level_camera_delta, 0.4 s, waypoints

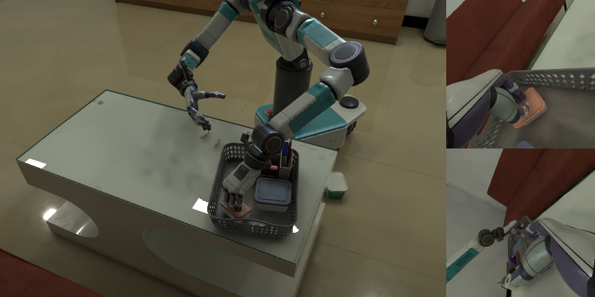R -40 714 1034, 89 -1 -46, -43 35 -84, 93, tips 15 -10 122, 21 103 119, 4 105 123, -13 105 119, -28 102 98. L 21 861 770, 0 100 0, 79 0 61, 12, tips 15 -34 123, 21 -61 122, 4 -61 123, -13 -62 119, -28 -63 108. Camera 1347, -1 65 76, 100 2 0

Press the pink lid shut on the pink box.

R500501500500500500500t500500500 L501484501500500500499t500499500i500500500m500500499r500500500l500500500
